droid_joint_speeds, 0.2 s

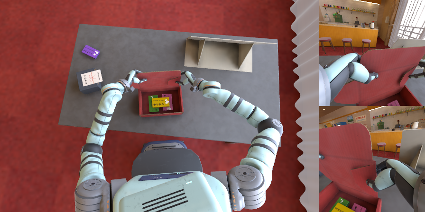R joints 40 50 -54 99 58 -29 82, 509 -90 948, -2 76 -64, 100 0 -2, 1, tips 12 34 101, 18 47 103, 4 49 103. L joints 26 23 -17 103 64 -70 69, 515 70 1003, 0 -77 -64, -100 -2 2, 0, tips 13 -34 103, 17 -43 105, 4 -43 104. Torso joints 333. Base. Camera 179 11 1886, 21 0 -98, -8 -100 -2

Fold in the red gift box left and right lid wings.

[0.03, -0.02, -0.01, -0.04, 0.02, 0.00, -0.02, 1.00, 0.002, 0.020, -0.014, -0.003, -0.017, -0.006, 0.000, -0.005, -0.001, -0.05, -0.05, 0.01, 0.05, -0.19, 0.00, 0.14, 1.00, 0.000, 0.000, 0.000, 0.000, 0.000, 0.000, 0.000, 0.000, 0.000, 0.000, 0.000, 0.000, 0.00]
